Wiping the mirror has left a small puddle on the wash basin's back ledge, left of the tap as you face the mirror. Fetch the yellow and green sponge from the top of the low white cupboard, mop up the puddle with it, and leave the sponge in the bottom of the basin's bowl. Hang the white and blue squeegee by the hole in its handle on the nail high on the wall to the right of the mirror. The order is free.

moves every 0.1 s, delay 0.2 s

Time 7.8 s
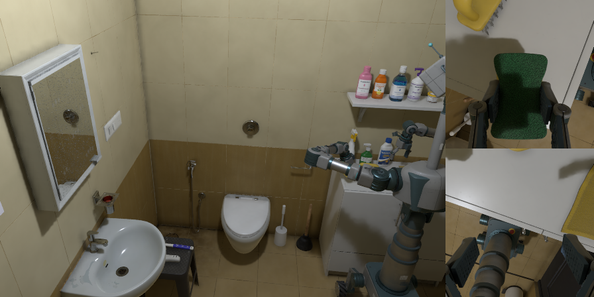C529 R776779726495600507594502535096e856743709 L713811741547587517533500406045e632751676

R511496511503485501500 L485489508500474501500
R511495511503485502500 L486489508500474501500e498494495
R510495511504485502500 L486489508500474500500e499492496
R510496510504486501500 L485490507500474500500e498496497
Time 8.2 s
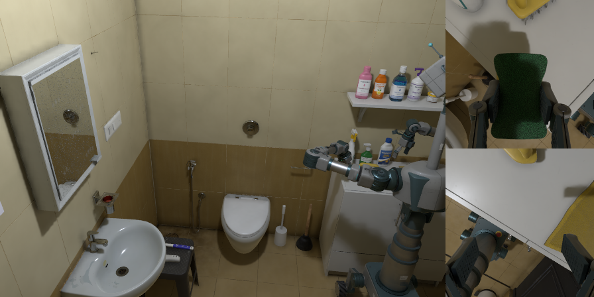C529 R780778731491599510583502555096e861745707 L707807745537587533567500425045e629750672

R507497507502489500500 L484490507500474501500e499499499
R505497505502493500500 L485490507500474501500e501496502
L485489507500475500500
L487489506500476500500
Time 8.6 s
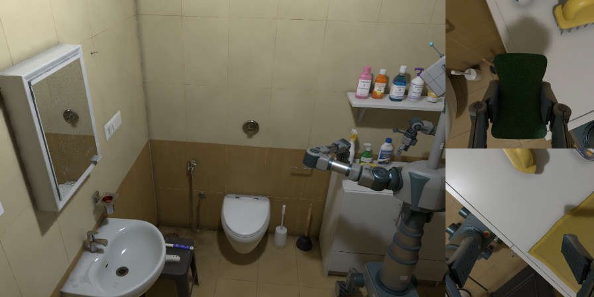C529 R783777735488599512573500569096e863745705 L699804748521587545590500457045e629748670

L490492504500482500500
L494495502500489501500
L497497501500494501500
hold
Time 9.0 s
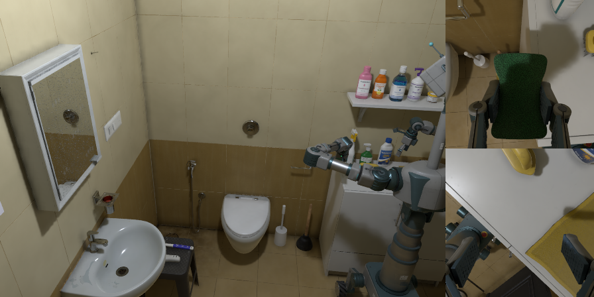C529 R783777735488598513572500569096e864745705 L694801750509587548598500482045e630747672

hold
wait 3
R502498498
R502497498
hold
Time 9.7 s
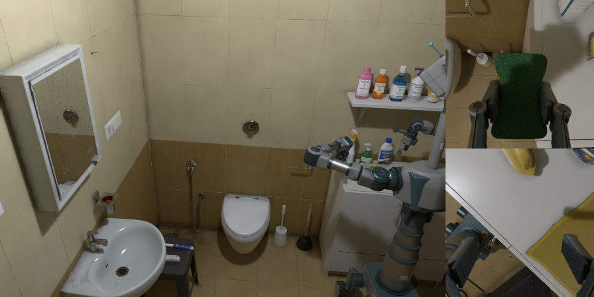C529 R783777735488598513573500569096e864745705 L694801751508587549599500484045e630747672

hold
hold
B500502501
B499507505
B497514510
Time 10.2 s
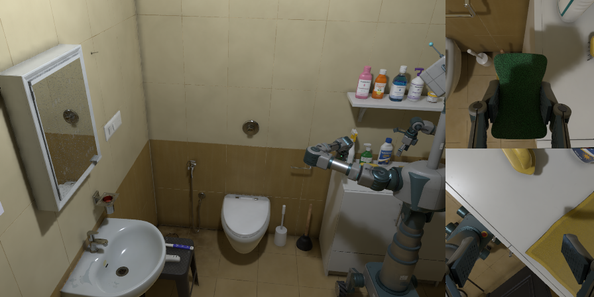C529 R783776735488598513572500569096e863745705 L694801751507587549599500484045e629747672

R497498498500500500500 B496522516
L495499498 B495530521
B493537526
R495499499 B491543531
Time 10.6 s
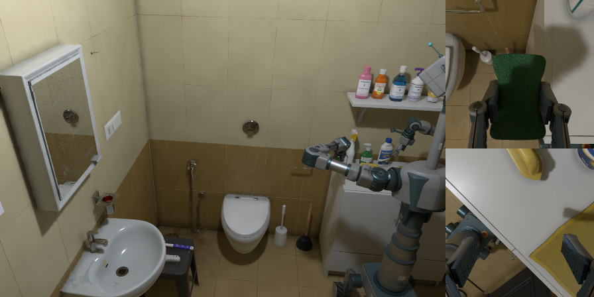C529 R774776734487598512570501571096e850745709 L684800747505587549599501488045e618747664

B490548536
B489553540
B488557543
B487561546
